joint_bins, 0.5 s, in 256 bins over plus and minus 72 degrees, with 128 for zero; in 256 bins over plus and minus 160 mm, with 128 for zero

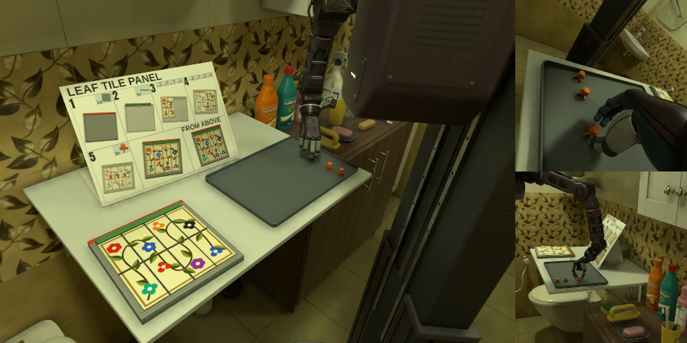R joints 32 79 -121 68 -1 49 3, 94 -453 30, -1 0 -100, -8 100 0, 21, tips 12 23 104, 20 57 105, 5 57 105, -8 34 56, -18 33 50. Torso joints 928. Base. Camera 229 502 577, 3 -83 -55, -100 -7 5

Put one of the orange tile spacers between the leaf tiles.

128 127 128 127 129 128 128 41 128 131 128 128 125 128 128 125 128 128 128 128 128 128 128 128 128 128 128
